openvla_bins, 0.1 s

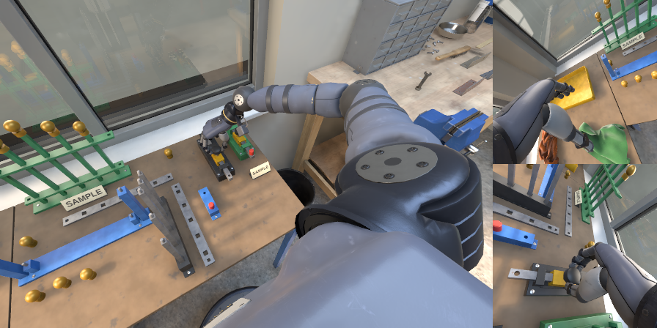R -105 -53 792, 0 58 81, -99 10 -7, 25, tips 15 27 124, 24 68 125, 6 67 124, -10 42 56, -22 42 51. L -576 337 206, 0 58 81, 67 60 -43, 96, tips 15 12 123, 21 -106 124, 4 -106 125, -13 -107 122, -28 -104 102. Base. Head -42 54. Camera 709, 0 -58 -81

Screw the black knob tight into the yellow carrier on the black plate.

128 128 128 127 138 143 29 128 128 128 128 128 128 128 128 128 128 128 128 128 128 128 128 128 128 128 128 128 255 128 128 128 128 128 128 128 128 128 128 128 128 128 128 128 128 128 128 128 128
